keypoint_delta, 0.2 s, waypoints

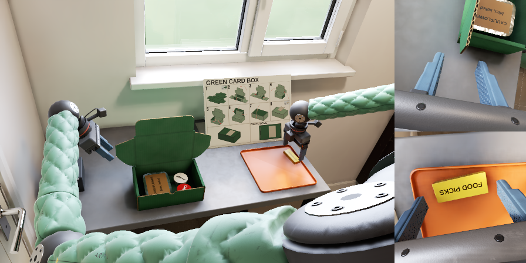R 492 875 1027, 14 99 6, 42 -1 -91, 94. L -237 767 822, 56 82 14, 27 -2 -96, 44. Base. Camera 926, 5 62 78, 100 -9 0

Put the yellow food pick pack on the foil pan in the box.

R503525501503500502503501502 L500500500500501501500501501 B500500500
